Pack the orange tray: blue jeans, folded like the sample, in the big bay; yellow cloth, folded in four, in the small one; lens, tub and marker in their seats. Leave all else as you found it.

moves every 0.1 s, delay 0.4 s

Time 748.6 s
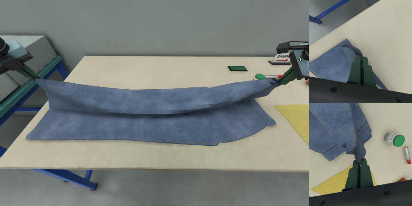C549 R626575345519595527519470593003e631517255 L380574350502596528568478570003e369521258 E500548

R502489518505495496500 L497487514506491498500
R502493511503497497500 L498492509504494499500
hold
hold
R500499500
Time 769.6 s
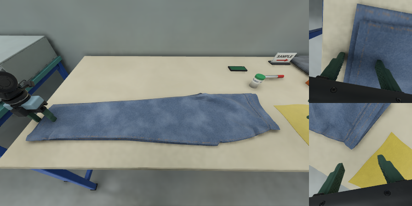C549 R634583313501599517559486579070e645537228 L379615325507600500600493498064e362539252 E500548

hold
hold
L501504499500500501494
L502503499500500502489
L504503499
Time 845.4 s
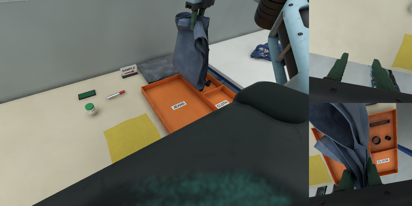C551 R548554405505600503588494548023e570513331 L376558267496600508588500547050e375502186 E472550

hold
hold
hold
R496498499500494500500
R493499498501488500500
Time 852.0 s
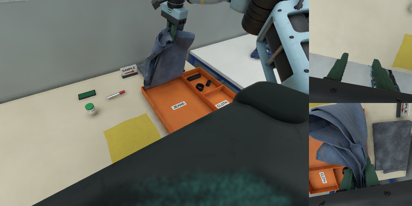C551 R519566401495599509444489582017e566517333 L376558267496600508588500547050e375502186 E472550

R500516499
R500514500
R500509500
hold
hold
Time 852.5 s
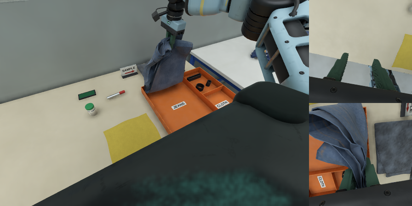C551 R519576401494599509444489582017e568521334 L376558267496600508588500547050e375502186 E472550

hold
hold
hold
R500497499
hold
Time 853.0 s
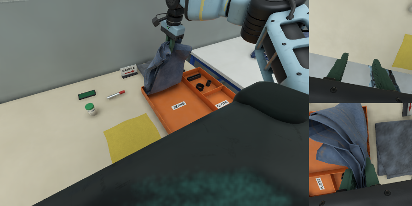C551 R519579401494599509444489582017e568522335 L376558267496600508588500547050e375502186 E472550

hold
hold
R499497500
hold
hold
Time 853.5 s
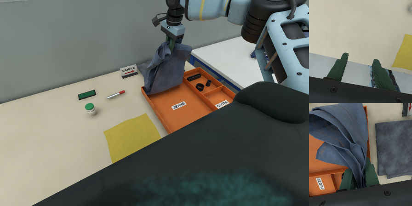C551 R519578401494599509444489582017e568522335 L376558267496600508588500547050e375502186 E472550

R500498499
hold
hold
hold
hold
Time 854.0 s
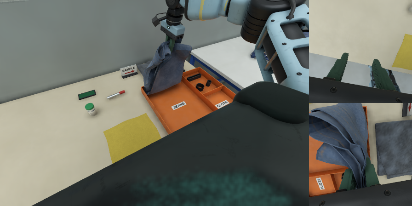C551 R519578401494599509444489582017e568522335 L376558267496600508588500547050e375502186 E472550

hold
hold
hold
hold
hold
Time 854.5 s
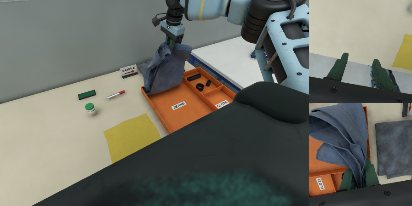C551 R519578401494599509444489582017e568522335 L376558267496600508588500547050e375502186 E472550

hold
hold
hold
hold
hold
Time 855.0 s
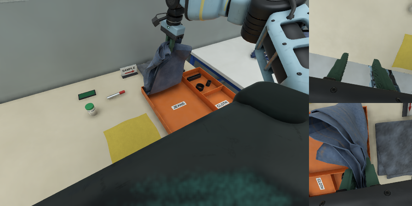C551 R519578401494599509444489582017e568522335 L376558267496600508588500547050e375502186 E472550

hold
hold
hold
hold
hold
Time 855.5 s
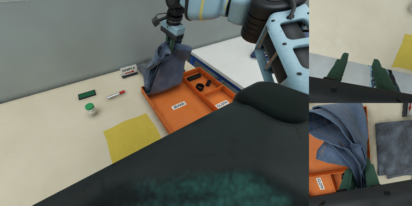C551 R519578401494599509444489582017e568522335 L376558267496600508588500547050e375502186 E472550

hold
hold
hold
hold
hold
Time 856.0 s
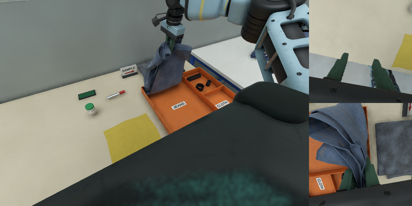C551 R519578401494599509444489582017e568522335 L376558267496600508588500547050e375502186 E472550

hold
hold
hold
hold
hold
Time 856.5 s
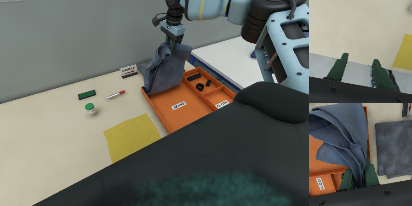C551 R519578401494599509444489582017e568522335 L376558267496600508588500547050e375502186 E472550

hold
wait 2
R504501493503500501500
R509504485505501503500
R512506481505501504500
R511506481505501504500
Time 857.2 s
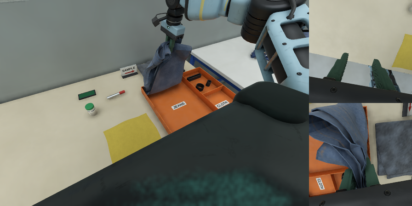C551 R519578401494599509444489582017e568522335 L376558267496600508588500547050e375502186 E472550

R510507482505501504500
R509507481506501504500
R511509479506501504500e534510488
R513512476506502504500
R515514474507502504500
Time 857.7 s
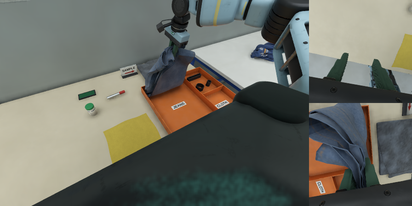C551 R523582393489598517446480582017e586522330 L376558267496600508588500547050e375502186 E472550

R514513474507501505500
R514514474507501505500
R513514475507501504500
R512515477506501504500
R511516480506501504500
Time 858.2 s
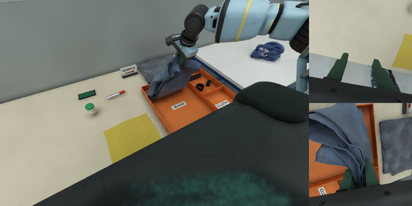C551 R530589381483594528451467581017e604527322 L376558267496600508588500547050e375502186 E472550

R510517482506501503500
R510518482505502503500
R510518482505502503500
R510518482506501503500
R510517482506501503500
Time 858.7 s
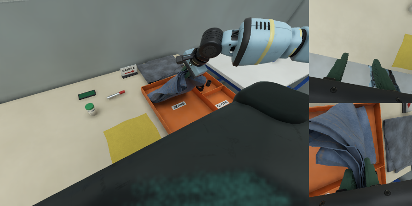C551 R536598369477589539455455577017e617536313 L376558267496600508588500547050e375502186 E472550

R510518482506501503500
R509520484505501503500
R507522485504501502500
R507524486503501501500
R508525486503501502500
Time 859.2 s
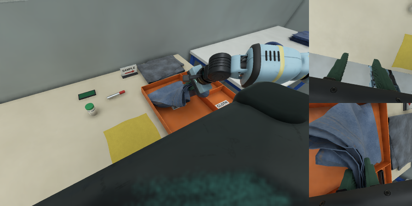C551 R541608359474584548460446574017e625545303 L376558267496600508588500547050e375502186 E472550

R508524486503500502500
R507522487503500502500e503507493
R504514492e502505495
Re501503497
hold
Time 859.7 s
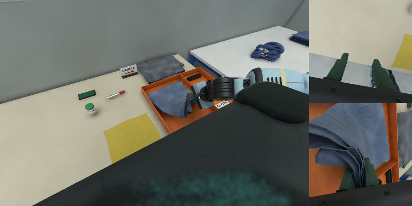C551 R546621352472580553463440571017e629550298 L376558267496600508588500547050e375502186 E472550

hold
hold
hold
R500499500
hold
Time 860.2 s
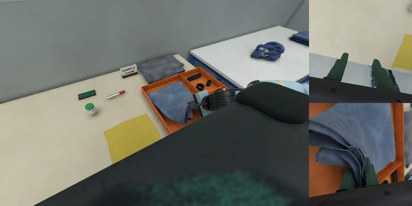C551 R547626349471579554464438570017e629551297 L376557267496600508588500547050e375502186 E472550

R500500500
hold
hold
hold
R502504497499501499500
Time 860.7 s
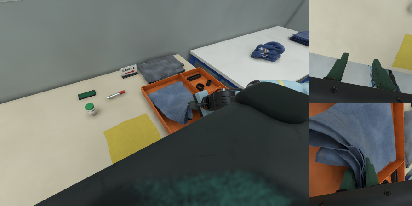C551 R547626349471579554464438570017e629551297 L376557267496600508588500547050e375502186 E472550

R504510494496501497500
R504513492495500497500
R504513492495500497500
R504513492495500497500
R504513493495500497500e494494511
R503512495495500497500e490488516
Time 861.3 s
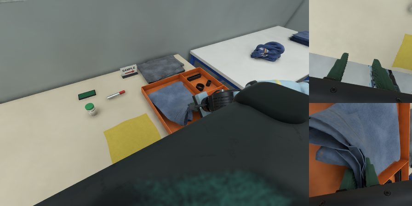C551 R548630347474582551462443573017e628550299 L376557267496600508588500547050e375502186 E472550

R502511498495500497500
R501512498494500497500
R501513498494500497500
R501512499495500497500
R500512499495500498500
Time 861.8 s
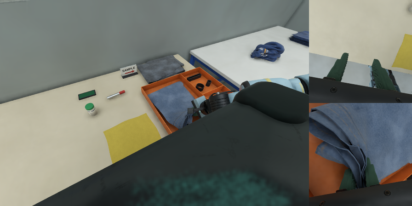C551 R550637344479588543459452578017e624545306 L376558267496600508588500547050e375502186 E472550

R500512499495500498500
R500512499495500498500
R500507500496500498500
R500503500
hold
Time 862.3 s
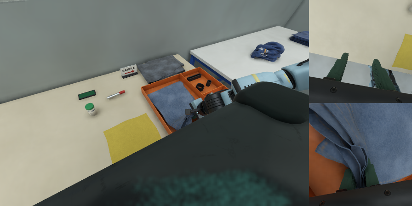C551 R550644343483593534457462582017e616541315 L376557267496600508588500547050e375502186 E472550

R500502500500500500500
hold
hold
hold
hold
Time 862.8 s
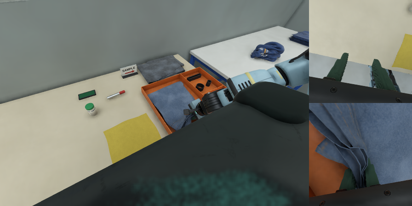C551 R550645343484594531457465583017e613540317 L376557267496600508588500547050e375502186 E472550

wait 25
R501501498498500499507
R502500496496500498511
R503500495495500498500
R503499496496500498513
R503499495496500497500
R502499495496500497514
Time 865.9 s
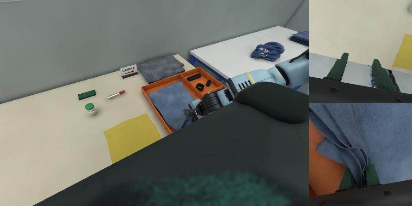C551 R551645342485595528456468584029e613539317 L376557267496600508588500547050e375502186 E472550

R502499495495500498500
R503499495495500498500
R503498495492500496500
R503497493489500494500
R503496493487500493500
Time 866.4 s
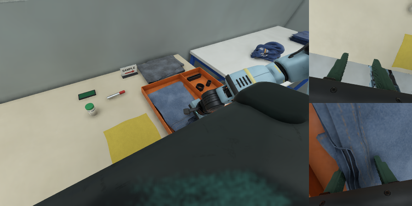C551 R552645339489597521455477586056e611536319 L376557267496600508588500547050e375502186 E472550

R503496493487500493500
R504496493487500493500
R504496493487500493500
R503496493487500493500
R503496493487500493500
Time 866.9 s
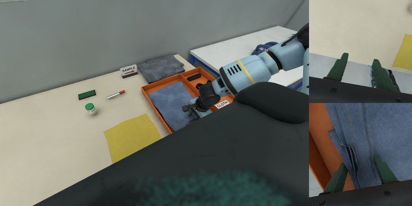C551 R554643336499600502454498589056e601528324 L376557267496600508588500547050e375502186 E472550

R503495492487500494500
R504495492487500494500
R505497490491500496500
R506498488495500498500
R507499486497501498500
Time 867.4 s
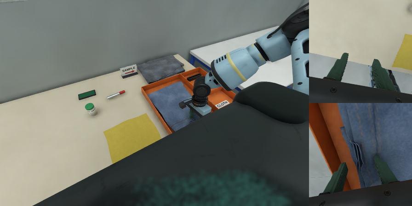C551 R556641332512597478455525586056e594526328 L376557267496600508588500547050e375502186 E472550

R507499486
R508500487498500499500
R506497489
R503487496503500501500e508488492
R498475504507500503500
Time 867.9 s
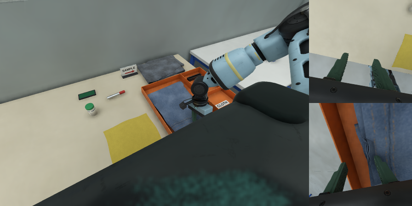C551 R559639326516594469457535583056e594527328 L376557267496600508588500547050e375502186 E472550

R495468509509500505500
R495468509509500505500
R496469510510500505500
R495470510509501504500
R492473510507507502500
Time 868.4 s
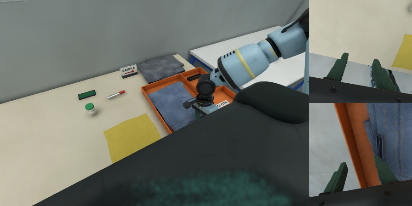C551 R559630326512596476456527585056e601520322 L376558267496600508588500547050e375502186 E472550

R489478510504514501500
R488481511503517500500
R488481511503517500500
R487481511503517501500
R488481511503518501500e492486498
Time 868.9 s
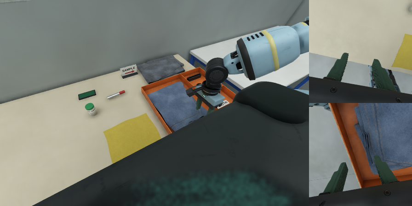C551 R555615331505599489464512592056e609513313 L376557267496600508588500547050e375502186 E472550

R488480511503518500500e491485498
R487480511503517500500e491486498
R488481511503517500500
R488480511504517501500
R488481511503517501500
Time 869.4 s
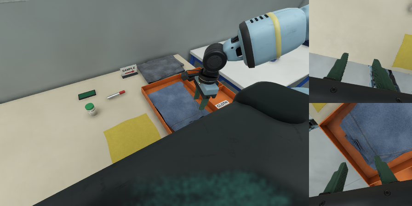C551 R549605337502600494496506600056e605506312 L376557267496600508588500547050e375502186 E472550

R489483510503516501500
R493489507502510500500
hold
R500500500
hold
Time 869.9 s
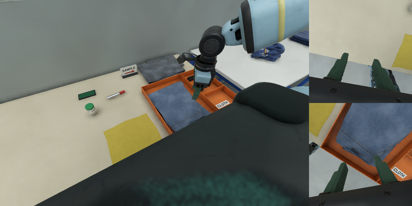C551 R542594342500600500527500596056e600500310 L376557267496600508588500547050e375502185 E472550

hold
hold
B496498500
B486494499
B471488498
B459482498
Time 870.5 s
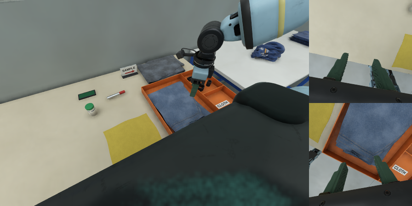C551 R542593343500600500530500595056e600499310 L376557267496600508588500547050e375502185 E472550

B451478497
B450478497
B455480497
B466485498
B481492499
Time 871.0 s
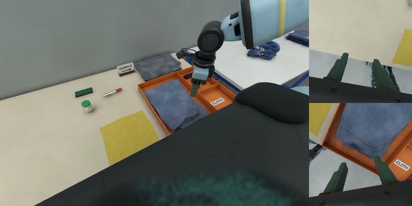C551 R542593343500600500530500595056e603499308 L376557267496600508588500547050e378502184 E472550

hold
hold
hold
hold
hold
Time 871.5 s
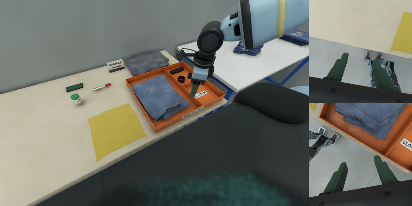C551 R541593343500600501530499595056e598499311 L376557267496600508588500547050e374502186 E472550

hold
hold
hold
hold
hold
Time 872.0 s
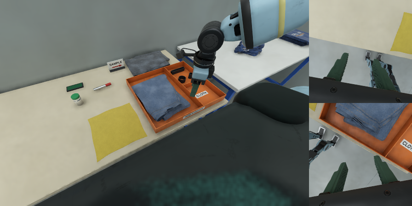C551 R542593343500600500530500595056e599499310 L376557267496600508588500547050e375502186 E472550

E507499
E526496
E548493
E558492
E546494
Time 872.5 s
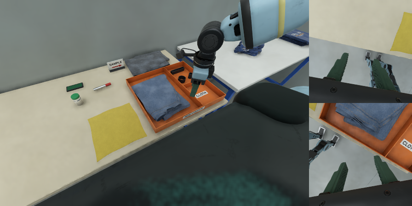C551 R542593343500600500530500595056e600499310 L376557267496600508588500547050e375502186 E472550

hold
hold
hold
hold
hold
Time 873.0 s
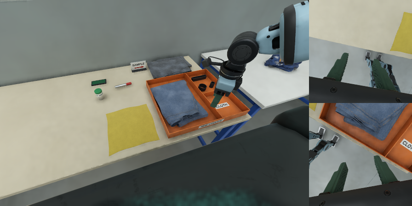C549 R566594330500600500550500586056e615499286 L388558293498600508596500526050e369503214 E485548

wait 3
R502500501500501500500
R505499501
R508497501501502501500
R510497502501503501500
R513497502501504501500
R515497502501505501500
